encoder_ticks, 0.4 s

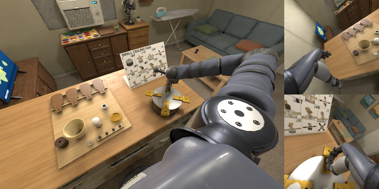R joints 83 87 -114 108 -142 67 -69, 411 -556 143, 1 0 -100, 38 -93 1, 20, tips 15 29 124, 24 64 125, 6 63 125, -10 43 56, -22 42 51. L joints 67 94 -38 138 86 -82 46, 380 331 432, 0 0 -100, -100 0 0, 96, tips 15 12 123, 21 -106 124, 4 -106 125, -13 -107 122, -28 -104 102. Torso joints 866. Base. Head -40 50. Camera 109 -49 715, 49 -41 -77, -64 -77 0
2988,3038,747,3273,431,2813,1257,20,15,29,124,24,64,125,6,63,125,-10,43,56,-22,42,51,2805,3113,1616,3620,3025,1114,2576,96,15,12,123,21,-106,124,4,-106,125,-13,-107,122,-28,-104,102,866,0,0,2048,1595,2622

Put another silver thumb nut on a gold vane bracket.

2976,2913,782,3156,627,3031,1553,5,16,43,120,23,55,123,6,57,123,-10,43,56,-21,42,51,2805,3115,1616,3622,3025,1115,2577,96,15,12,123,21,-106,124,4,-106,125,-13,-107,122,-28,-104,102,867,0,0,2048,1595,2622
